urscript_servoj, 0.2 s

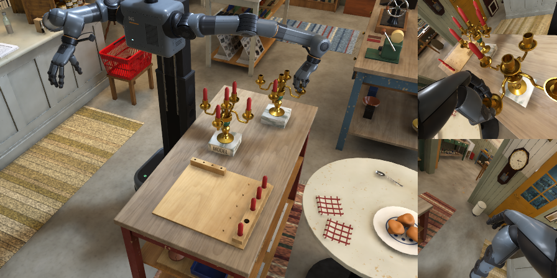R joints 79 45 -47 90 -123 91 -127, 606 -25 424, 0 0 -100, 100 0 0, 96, tips 17 -13 122, 29 106 123, 6 107 125, -18 107 121. L joints -25 103 -119 55 61 91 22, -108 756 242, -26 6 -96, -89 37 26, 21, tips 16 -27 123, 25 -65 125, 6 -65 124, -13 -41 57. Torso joints 794. Base. Camera 1508 1141 1205, -68 -38 -63, -49 87 0
servoj([1.3810, 0.7814, -0.8265, 1.5639, -2.1435, 1.5937, -2.2189]) # right
rq_move(0) # right
set_thumb([0.017, -0.013, 0.122]) # right
set_index([0.029, 0.106, 0.123]) # right
set_middle([0.006, 0.107, 0.125]) # right
set_ring([-0.018, 0.107, 0.121]) # right
servoj([-0.4306, 1.8049, -2.0709, 0.9529, 1.0721, 1.5903, 0.3883]) # left
rq_move(198) # left
set_thumb([0.016, -0.027, 0.123]) # left
set_index([0.025, -0.065, 0.125]) # left
set_middle([0.006, -0.065, 0.124]) # left
set_ring([-0.013, -0.041, 0.057]) # left
set_torso([0.794])
set_base([0.000, 0.000, 0.0000])

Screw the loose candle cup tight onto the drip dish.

servoj([1.3799, 0.7832, -0.8260, 1.5646, -2.1431, 1.5929, -2.2197]) # right
servoj([-0.4399, 1.7945, -2.0493, 0.8748, 0.9114, 1.6463, 0.0110]) # left
rq_move(238) # left
set_thumb([0.017, -0.039, 0.120]) # left
set_index([0.025, -0.060, 0.123]) # left
set_middle([0.006, -0.060, 0.122]) # left
set_ring([-0.013, -0.042, 0.057]) # left
set_base([0.000, 0.000, 0.0002])
